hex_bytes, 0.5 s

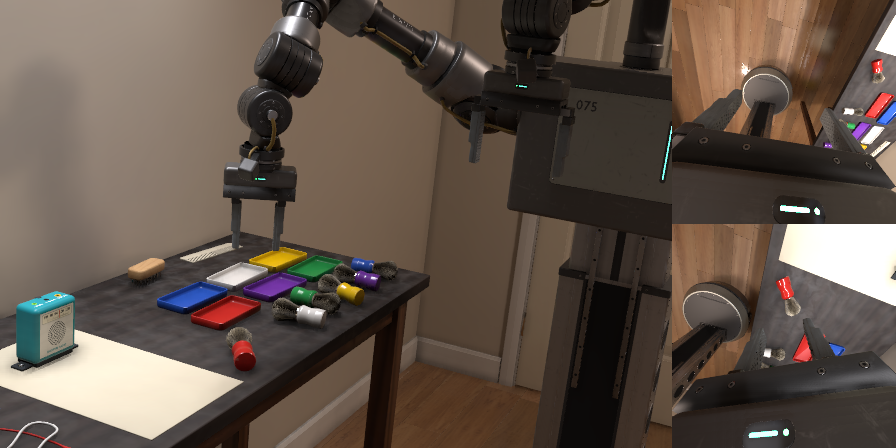R -90 417 1424, 0 100 0, -100 0 -8, 52. L 274 231 1297, 0 100 0, -89 0 45, 110. Camera 622, 2 26 97, 100 -9 0

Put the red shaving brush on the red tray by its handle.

8F78669C57FC80C68F86D8017FF800800800800000
